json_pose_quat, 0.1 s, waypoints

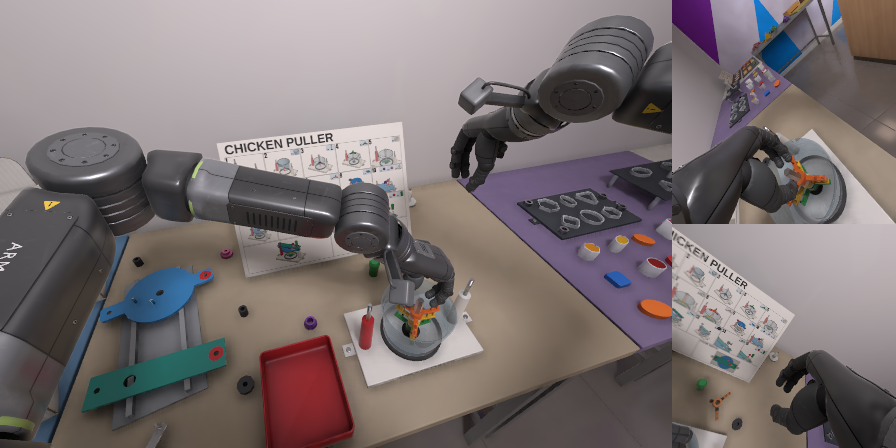R 521 -181 286, 5 1 -100, 98 18 5, 24, tips 15 27 125, 24 67 125, 6 66 126, -10 40 66, -21 39 59. L 383 -117 122, 2 -4 -100, -26 96 -4, 26, tips 15 -26 124, 24 -67 126, 6 -67 125, -10 -41 58, -22 -41 53. Base. Camera 86 5 548, 75 6 -66, 8 -100 0
{"right": {"position": [0.521, -0.181, 0.286], "rotation": [0.016, 0.640, 0.768, 0.020], "gripper": 0.024, "thumb": [0.015, 0.027, 0.125], "index": [0.024, 0.067, 0.125], "middle": [0.006, 0.066, 0.126], "ring": [-0.010, 0.040, 0.066], "little": [-0.021, 0.039, 0.059]}, "left": {"position": [0.383, -0.117, 0.122], "rotation": [0.006, -0.133, 0.991, -0.021], "gripper": 0.026, "thumb": [0.015, -0.026, 0.124], "index": [0.024, -0.067, 0.126], "middle": [0.006, -0.067, 0.125], "ring": [-0.010, -0.041, 0.058], "little": [-0.022, -0.041, 0.053]}, "base": [0.000, 0.000, 0.000]}

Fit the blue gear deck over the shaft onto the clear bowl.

{"right": {"rotation": [0.018, 0.643, 0.765, 0.021], "gripper": 0.023, "thumb": [0.015, 0.028, 0.124], "little": [-0.022, 0.039, 0.059]}, "left": {"position": [0.383, -0.117, 0.150], "rotation": [0.006, -0.137, 0.990, -0.021], "ring": [-0.010, -0.042, 0.062], "little": [-0.021, -0.040, 0.054]}, "base": [-0.001, 0.000, 0.000]}
